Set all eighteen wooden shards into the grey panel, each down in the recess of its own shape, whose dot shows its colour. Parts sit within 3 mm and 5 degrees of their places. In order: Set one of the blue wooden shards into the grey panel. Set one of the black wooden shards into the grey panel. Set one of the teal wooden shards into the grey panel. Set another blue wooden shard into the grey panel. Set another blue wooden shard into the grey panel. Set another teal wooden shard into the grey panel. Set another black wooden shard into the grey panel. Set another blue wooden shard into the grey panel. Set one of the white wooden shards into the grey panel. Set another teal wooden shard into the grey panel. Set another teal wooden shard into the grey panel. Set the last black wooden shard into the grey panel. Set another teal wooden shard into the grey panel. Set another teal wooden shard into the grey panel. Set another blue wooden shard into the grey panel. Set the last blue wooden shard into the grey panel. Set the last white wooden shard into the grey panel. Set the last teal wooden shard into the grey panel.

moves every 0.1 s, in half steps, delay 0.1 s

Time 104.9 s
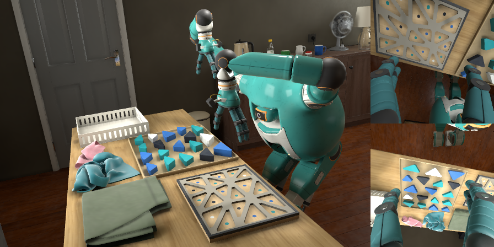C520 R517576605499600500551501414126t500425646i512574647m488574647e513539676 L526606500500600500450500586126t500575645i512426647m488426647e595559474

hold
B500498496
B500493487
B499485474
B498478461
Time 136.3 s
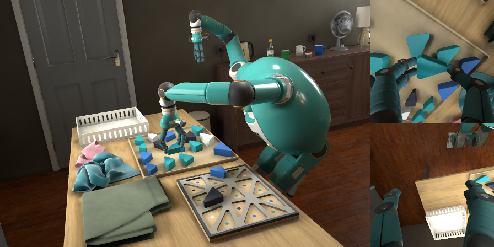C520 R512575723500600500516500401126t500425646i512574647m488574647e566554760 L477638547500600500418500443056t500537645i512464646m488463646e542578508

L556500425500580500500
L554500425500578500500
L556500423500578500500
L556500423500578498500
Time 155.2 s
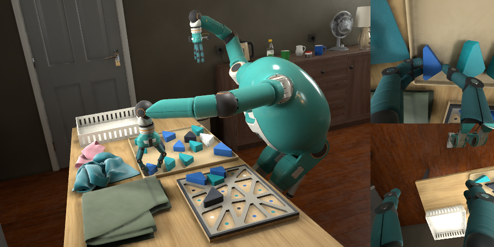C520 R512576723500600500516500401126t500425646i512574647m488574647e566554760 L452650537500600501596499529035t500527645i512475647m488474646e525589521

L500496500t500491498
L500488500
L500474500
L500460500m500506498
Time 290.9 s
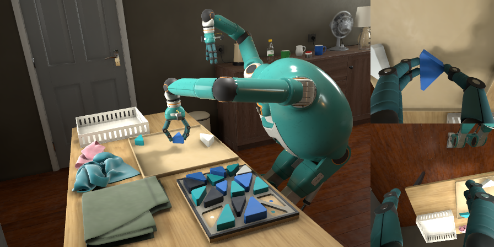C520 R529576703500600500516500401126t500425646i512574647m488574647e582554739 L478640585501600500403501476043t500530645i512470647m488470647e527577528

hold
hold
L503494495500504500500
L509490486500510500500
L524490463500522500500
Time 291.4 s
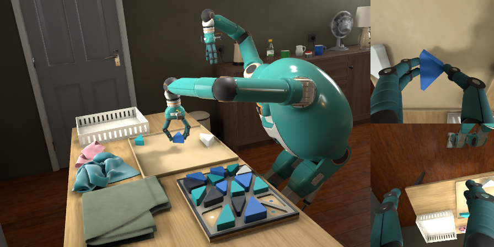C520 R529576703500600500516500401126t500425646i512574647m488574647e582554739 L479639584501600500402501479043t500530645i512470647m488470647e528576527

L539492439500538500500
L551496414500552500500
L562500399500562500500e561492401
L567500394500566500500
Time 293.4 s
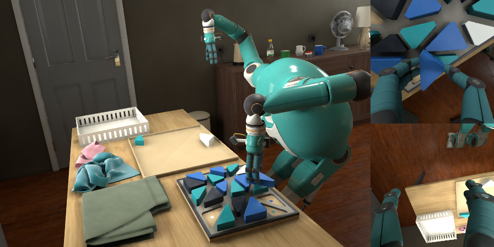C520 R529575703500600500516500401126t500425646i512574647m488574647e582553739 L545638478500600501548499588043t500530645i512470647m488470647e620571478

L519518469500520500500
L507522488500508500500
L503520497498502499500
L500514500
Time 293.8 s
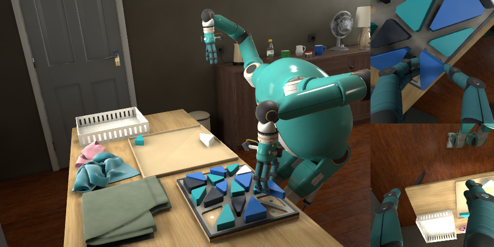C520 R529575703500600500516500401126t500425646i512574647m488574647e582553739 L551642470500600500563500578043t500530645i512470647m488470647e624571479

L498508500
hold
L500500500
hold
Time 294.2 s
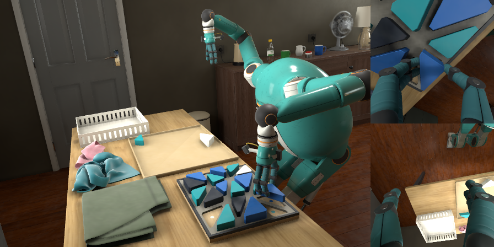C520 R529576703500600500516500401126t500425646i512574647m488574647e582553739 L551644470500600500563500578043t500530645i512470647m488470647e623571479

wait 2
L502504500
L502508500500502500500
L502510500
L502512500
L502514500
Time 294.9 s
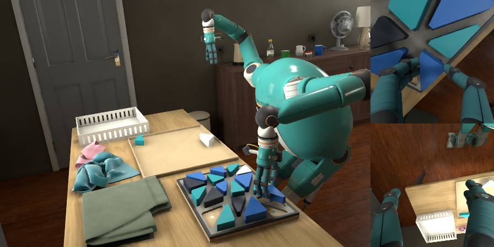C520 R529576703500600500516500401126t500425646i512574647m488574647e582553739 L551645469500600500564500577043t500530645i512470647m488470647e624571479

L500512500
L500510500
L500510500
L500508500
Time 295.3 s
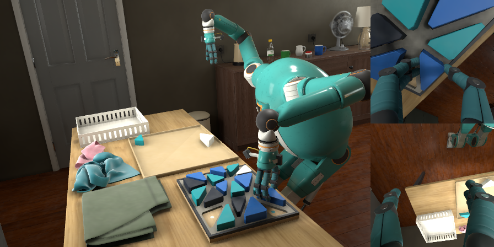C520 R529576703500600500516500401126t500425646i512574647m488574647e582553739 L551648469501600500564500577043t500530645i512470647m488470647e623571479

L500504500
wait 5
Lt500496499i500504499m500504499
Lt500501500i500501500m500501500
L500500500t500502500i500499500m500498500
L500496500t500503500i500497500m500497500
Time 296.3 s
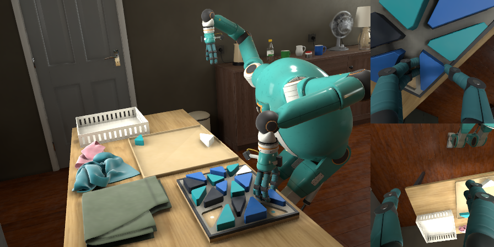C520 R529576703500600500516500401126t500425646i512574647m488574647e582553739 L551649469501600500564500577046t500532645i512469647m488469647e623571479

L500488500t500503500i500496500m500496500
L500478500t500506500i500494500m500494500
L497464507m500496500
L494456516500502500500m500497500
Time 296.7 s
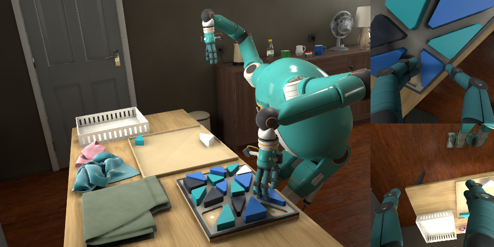C520 R529576703500600500516500401126t500425646i512574647m488574647e582553739 L551644470500600500564500577056t500537645i512464647m488464647e624571479

L484468543500506500500
L474488570500510500500e480508492
L465498595500514500500
L461500612500514500500
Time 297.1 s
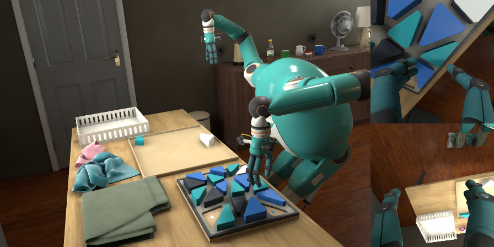C520 R529576703500600500516500401126t500425646i512574647m488574647e582553739 L547640481500600499568500573058t500538645i512463647m488463647e622571479

L459500621502516500500
L459500623502516500500
L460500625502516500500
L460500625502516500500
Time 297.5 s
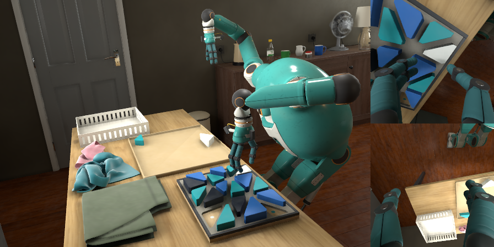C520 R529575703500600500516500401126t500425646i512574647m488574647e582553739 L537640511501600499577500563058t500538645i512463647m488463647e602572476

L461500622502516501500
L464502626502516501500e382502522
L466502623502516500500
L466498623500516500500
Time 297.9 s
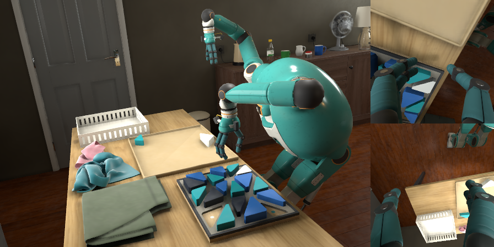C520 R529575703500600501516501401126t500425646i512574647m488574647e582553739 L529640538500600499585500553058t500538645i512463647m488463647e575573481

L466500625500516500500
L466500625502516501500e384500575
L468500625502516501500e395496585
L470500626502516500500e401500595
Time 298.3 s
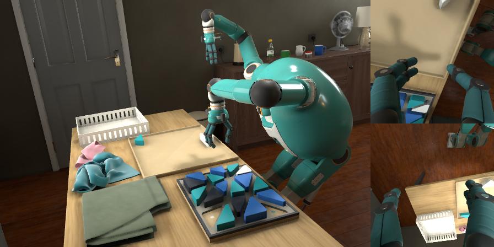C520 R529575703500600501516501401126t500425646i512574647m488574647e582553739 L521640566500600499591500543058t500538645i512463647m488463647e549574497

L472502626502516500500e413502601
L473502621502516501500
L477502604500514502500
L483506584500512500500
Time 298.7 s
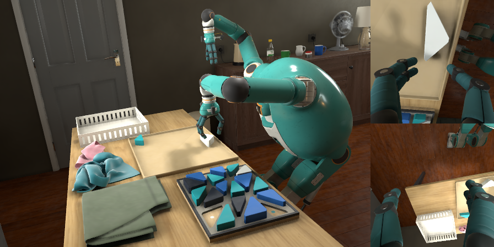C520 R529576703500600500516500401126t500425646i512574647m488574647e582553740 L516640592500600499595500532058t500538645i512463647m488463647e532575519

L488506554502508501500
L494506526502504501500
L497504507
hold
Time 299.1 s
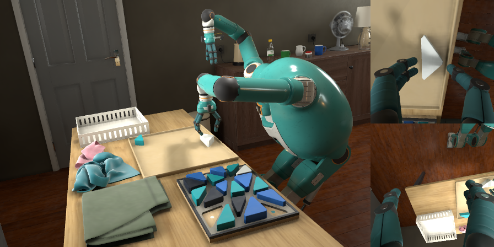C520 R529576703500600500516500401126t500425646i512574647m488574647e582553740 L514641599500600500596500528058t500538645i512463647m488463647e529576526

L500502500
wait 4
L500502500
L500506498
L500512498
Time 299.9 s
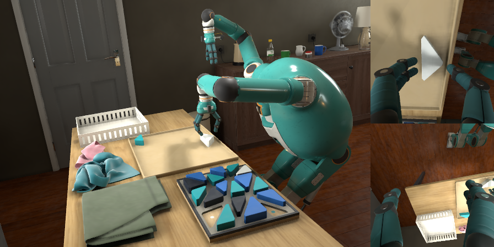C520 R529576703500600500516500401126t500425646i512574647m488574647e582553740 L514642599500600500596500528058t500538645i512463647m488463647e528577526

L500516500
L500520500
L500520500
L500518500
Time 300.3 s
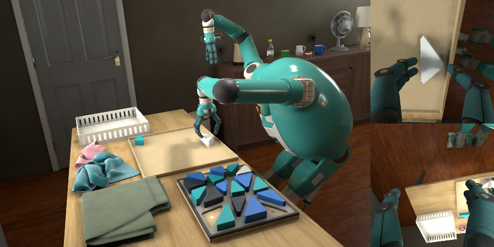C520 R529576703500600500516500401126t500425646i512574647m488574647e582553740 L514646599500600500596500528058t500538645i512463647m488463647e528579526

L502514500
L500510500
hold
hold
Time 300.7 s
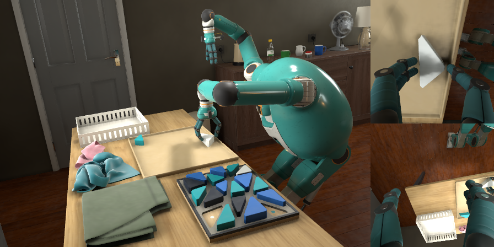C520 R529576703500600500516500401126t500425646i512574647m488574647e582553740 L514649599500600500596500528058t500538645i512463647m488463647e528581526

L500500500
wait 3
Lt500495500i500505500m500505500
hold
Lt500495500i500505500m500505500
Lt500495500i500505500m500505500
Lt500495500i500505500m500505500
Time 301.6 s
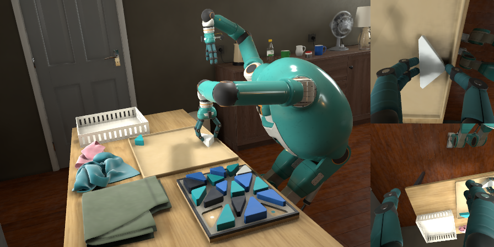C520 R529576703500600500516500401126t500425646i512574647m488574647e582553740 L514649599500600500596500528049t500533646i512468647m488468647e528581526

Lt500500499i500501500m500501500
Lt500497499i500502499m500502499
Lt500493499i500505499m500505499
Lt500490498i500507498m500507498
hold
L500496500t500491498i500507499m500508499
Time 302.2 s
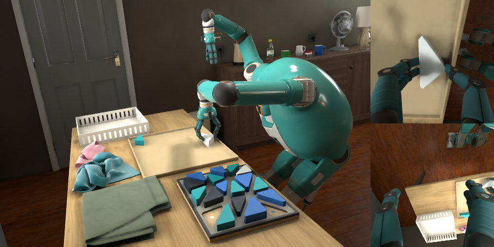C520 R529576703500600500516500401126t500425646i512574647m488574647e582553740 L514649599500600500596500528046t500532645i512469646m488469646e528581526

L500488500m500507499
L500478500
L500468500e504478501
L500466500e504476501
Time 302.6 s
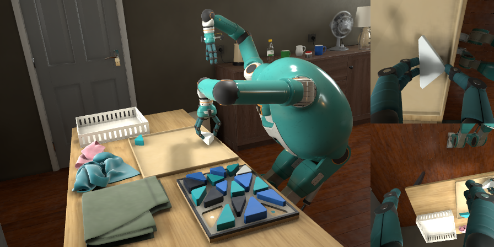C520 R529576703500600500516500401126t500425646i512574647m488574647e582553740 L514644599500600500596500528046t500532645i512469647m488469646e528578526

L500472500e504482499
L500482500
hold
L500498500
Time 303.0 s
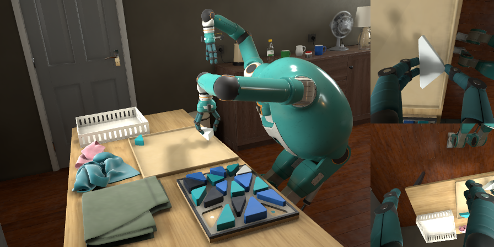C520 R529576703500600500516500401126t500425646i512574647m488574647e582553740 L514640599500600500596500528046t500532645i512469647m488469646e529575526

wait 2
L501492494500496500500
L498484482500492500500
L496482456500480500500
L495484429500466500500
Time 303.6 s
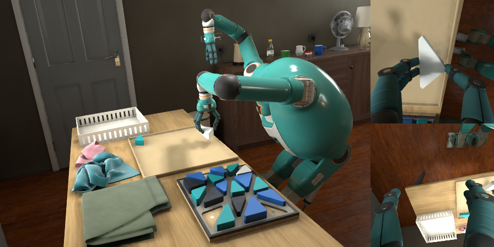C520 R529576703500600500516500401126t500425646i512574647m488574647e582553740 L514638596500600500595500533046t500532645i512469647m488469646e531574521

L493490403500454500500
L489498385500446498500e559494410
L490500379500442498500e567494412
L492498379500442500500e572494421
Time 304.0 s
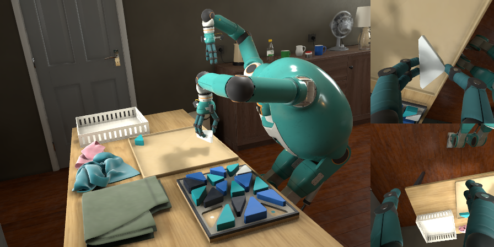C520 R529576703500600500516500401126t500425646i512574647m488574647e582554739 L512636574500600500576499565046t500532645i512469647m488469646e543573503

L491500375498440500500
L491502375498440500500
L489500377500442500500
L489498377500442498500
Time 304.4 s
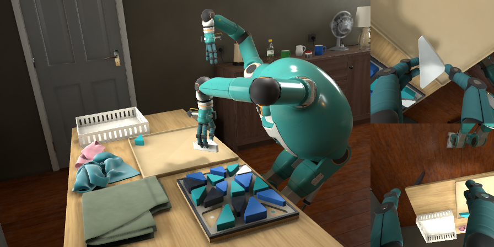C520 R529576703500600500516500401126t500425646i512574647m488574647e582554739 L510636547500600500540500592046t500532645i512469647m488469646e561573488

L489498377498442499500
L489500377498442500500e559496472
L491500377498440500500
L491498377498440500500
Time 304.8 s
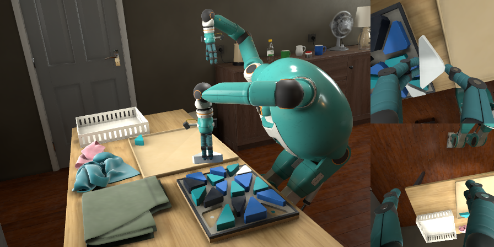C520 R529576703500600500516500401126t500425646i512574647m488574647e582554739 L507636520500600500496500600046t500532645i512469647m488469646e574573481

L491500377498442500500
L489500377500442500500
L489500377500442500500
L491500377498442500500
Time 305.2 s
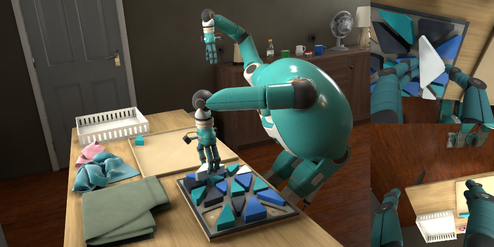C520 R529575703500600500516500401126t500425646i512574647m488574647e582554739 L505636492501600501452499588046t500532645i512469647m488469646e579575479

L492500379498442500500e496500501
L490500379498442500500
L491500391498448500500
L494506405498454500500
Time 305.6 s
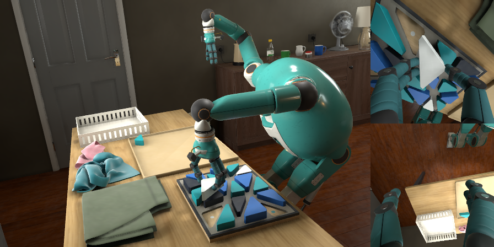C520 R529575703500600500516500401126t500425646i512574647m488574647e582553740 L503636465500600501419500558046t500532645i512469647m488469646e576576480

L493512436498468500500
L496518464498482500500
L496520484
L499520496498498500500
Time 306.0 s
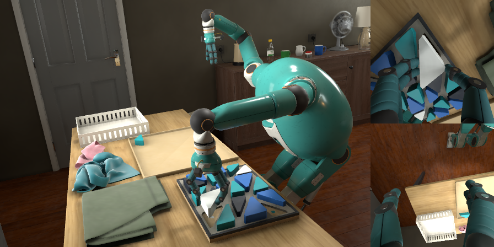C520 R529576703500600500516500401126t500425646i512574647m488574647e582553740 L503639453500600501408500540046t500532645i512469647m488469646e572579481

L499514502
L500508500
hold
hold
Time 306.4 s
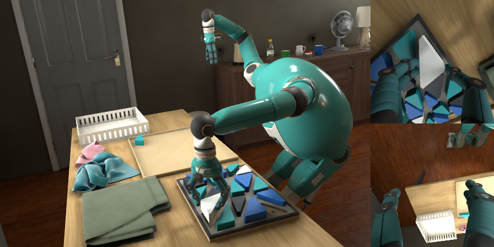C520 R529576703500600500516500401126t500425646i512574647m488574647e582553740 L502642452500600500408500540046t500532645i512469647m488469646e572580481

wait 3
L500502502
L500506502
L500510502
L500510502500502500500
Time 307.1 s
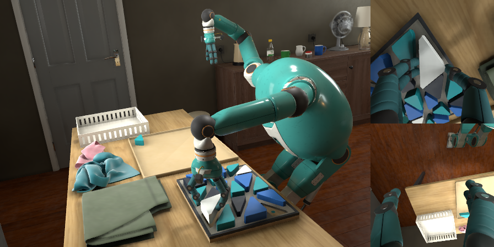C520 R529576703500600500516500401126t500425646i512574647m488574647e582553740 L502643453500600500408500540046t500532645i512469647m488469646e572580480

L500508500
L500508500
L500510500
L500508500
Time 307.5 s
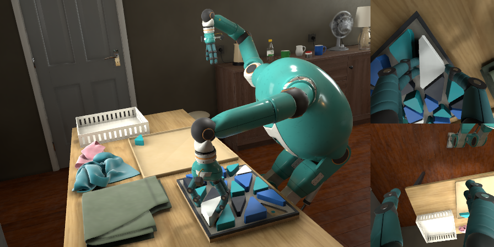C520 R529576703500600500516500401126t500425646i512574647m488574647e582553740 L502645453500600500409500540046t500532645i512469647m488469646e572581480

L500506500
hold
hold
hold
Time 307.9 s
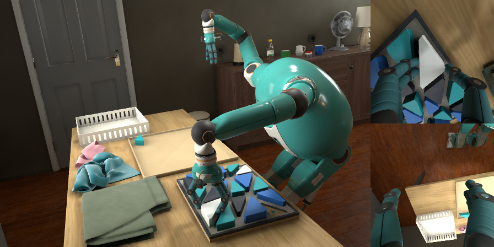C520 R529576703500600500516500401126t500425646i512574647m488574647e582553740 L502646453500600500409500540046t500532645i512469647m488469646e572581480

L500500500
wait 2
Lt500496499i500504499m500504499
L500498500t500499500i500501500m500500501
L500496500t500502500i500498500m500498500
L500494500t500502500i500497500m500497500
L500488500i500498500
L499478504
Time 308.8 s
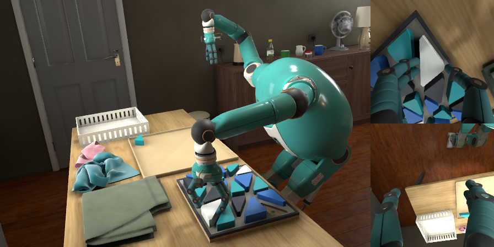C520 R529576703500600500516500401126t500425646i512574647m488574647e582553740 L502645453500600500409500540050t500534645i512467647m488467647e572581480

L494462516500496500500
L485450532500492500500
L473460558500488500500
L460480583500482500500e480484513
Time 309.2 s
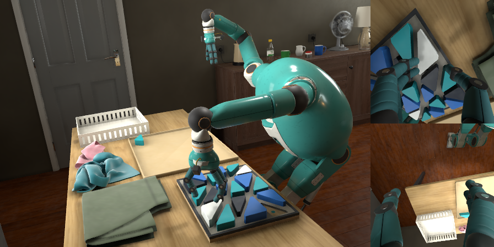C520 R529575703500600500516500401126t500425646i512574647m488574647e582553740 L500637458500600500407500536051t500534645i512466647m488466647e572578481

L454494599500480500500e471484517
L452498608500478500500t500501500e461492519
L450500611502476500500
L448502611502476500500
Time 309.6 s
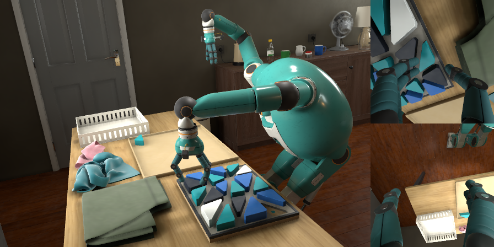C520 R529575703500600500516500401126t500425646i512574647m488574647e582554739 L490635480500600499402500521052t500535645i512466647m488466647e566575484

L450502609500476500500
L450500611500476500500
L450500609502476501500
L448500611502476501500e441496553
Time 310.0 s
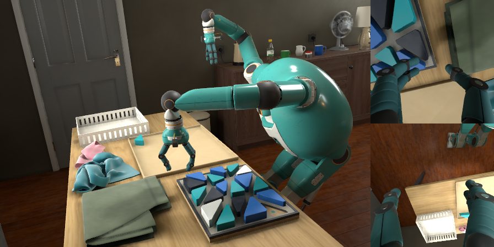C520 R529576703500600500516500401126t500425646i512574647m488574647e582554739 L479635504500600500400500503052t500535645i512466647m488466647e555576491

L450500611500476500500e441494561
L450500609500478500500e440500568
L450500609500478500500e438504576
L450500609500476500500e446504583
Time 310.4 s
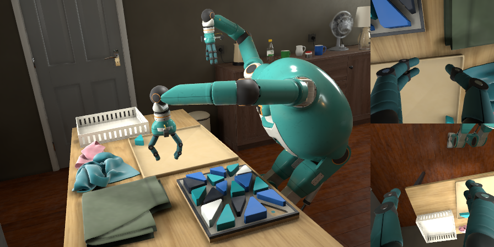C520 R529576703500600500516500401126t500425646i512574647m488574647e582554739 L468635529501600500401501485052t500535645i512466647m488466647e541575505

L450500609500476502500
L453502606500478502500
L459502594500480500500
L466504574500484500500
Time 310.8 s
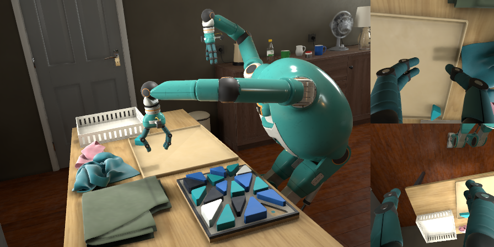C520 R529576703500600500516500401126t500425646i512574647m488574647e582554739 L457636552501600500405500468052t500535645i512466647m488466647e529577525

L478504546500490502500
L491504521
L496504507
hold
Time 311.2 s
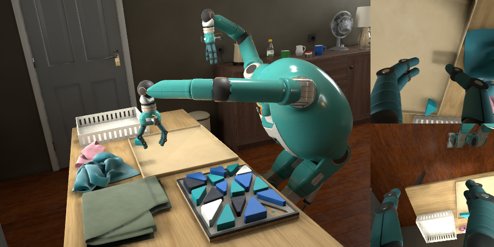C520 R529576703500600500516500401126t500425646i512574647m488574647e582554739 L453636561500600500407500462052t500535645i512466647m488466647e524579538

L500500500500500500500
hold
hold
hold
B501498499
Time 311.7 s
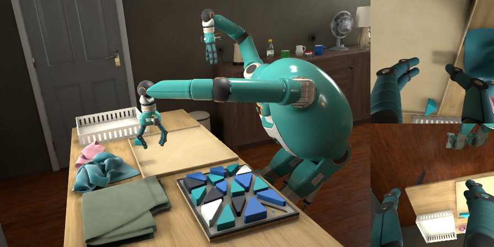C520 R529576703500600500516500401126t500425646i512574647m488574647e582554739 L453636561500600500407500462052t500535645i512466647m488466647e524580538

B504493494
B508485488
B512478483
L497502505 B515472479
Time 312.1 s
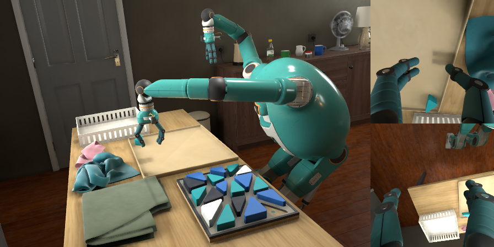C520 R528575711500600501513501401126t500425646i512574647m488574647e582554746 L447636571500600500406500465052t500535645i512466647m488466647e518580546

B516469476
B517468475
B516469476
B514472478
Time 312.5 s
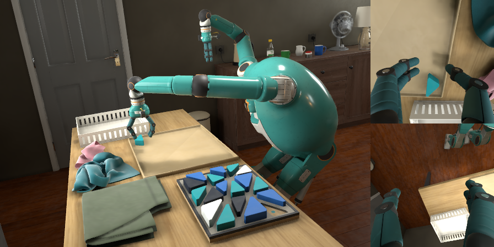C520 R526576730500600500506500400126t500425646i512574647m488574647e583554761 L435637597500600500404500472052t500535645i512466647m488466647e504580567

B512478482
B509485487
B504492493
hold
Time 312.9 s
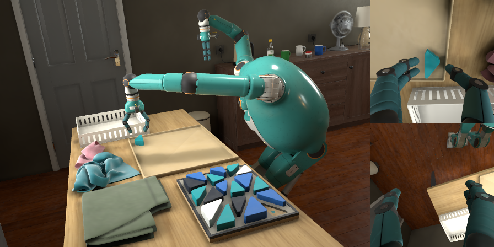C520 R525576741500600500502500400126t500425646i512574647m488574647e584554768 L429637612500600500403500476052t500535645i512466647m488466647e497580578

hold
hold
hold
hold
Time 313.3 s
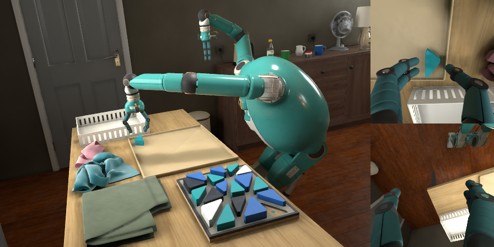C520 R526575740500600500502500400126t500425646i512574647m488574647e584554769 L430637611500600500403500476052t500535645i512466647m488466647e497580579

hold
hold
hold
L499512502t500498500i500502500m500502500
L499524506t500495499i500504499m500504499
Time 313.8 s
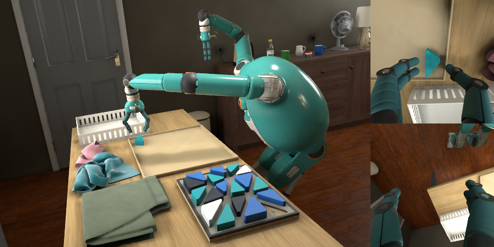C520 R526576740500600500502500400126t500425646i512574647m488574647e584554769 L430637612500600500403500476052t500535645i512466647m488466647e497580579

L500538508t500498500i500501500m500501500
L497548507m500501500
L499542502
L500528500
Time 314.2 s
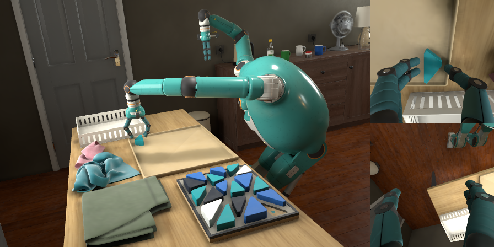C520 R526576741500600500502500400126t500425646i512574647m488574647e584554769 L429646613500600500403500476048t500533645i512468647m488468646e496585580

L500518500
L500512500
L500508500
hold
